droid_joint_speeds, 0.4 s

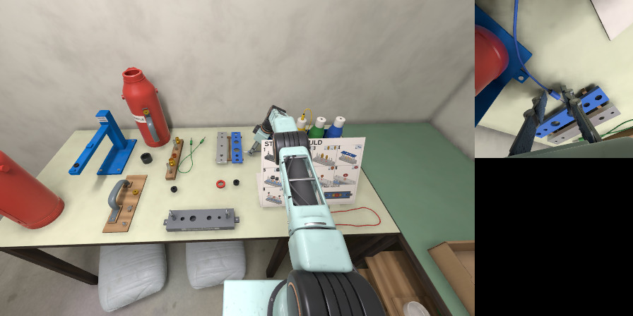R joints 1 87 -8 28 30 59 102, 766 51 25, 16 31 -94, -89 46 0, 37. Torso joints 426. Base. Head 0 47. Camera -1 135 782, 68 0 -73, 0 -100 0

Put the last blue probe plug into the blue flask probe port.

[0.00, 0.00, 0.00, 0.00, 0.00, 0.00, -0.01, 0.81, 0.000, 0.000, 0.000, 0.000, 0.00, 0.00]
